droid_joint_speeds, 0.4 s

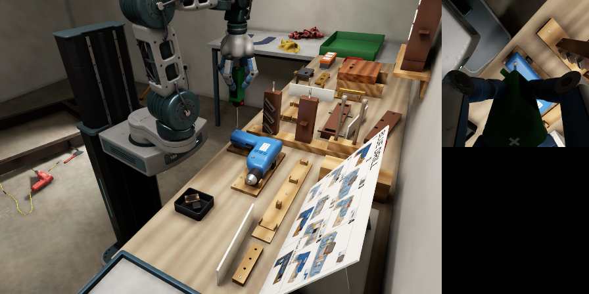R joints 10 -91 -15 114 -3 81 77, 260 224 258, -1 1 -100, 99 11 -1, 34, tips 0 -27 156, 26 0 156, 0 26 157, -27 0 156. Torso joints 575. Base. Camera 802 -539 624, -53 65 -55, 79 61 -3

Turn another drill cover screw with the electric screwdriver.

[-0.01, 0.01, 0.00, -0.03, -0.01, 0.03, 0.01, 0.88, 0.000, 0.000, 0.000, 0.000, 0.000, 0.000, 0.000, 0.000, 0.000, 0.000, 0.000, 0.000, 0.000, 0.000, 0.000, 0.000]
